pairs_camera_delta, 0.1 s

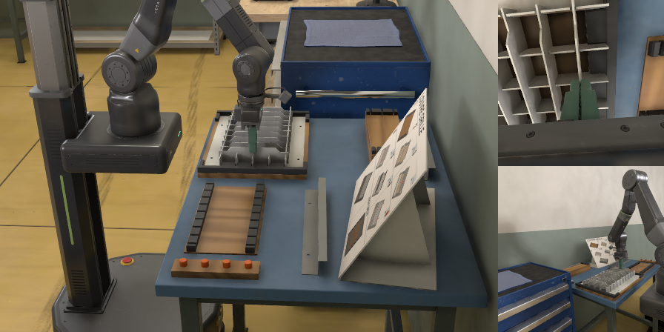R 10 -50 1833, 3 89 46, -9 46 -88, 1. Base. Camera 853, -3 -89 -45

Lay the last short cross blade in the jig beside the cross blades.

position x=+0 y=+4 z=+2 rotation rx=+0.0 ry=+0.1 rz=-0.1 grip=-1 | base forward=+0 left=+0 turn_left=+0.0
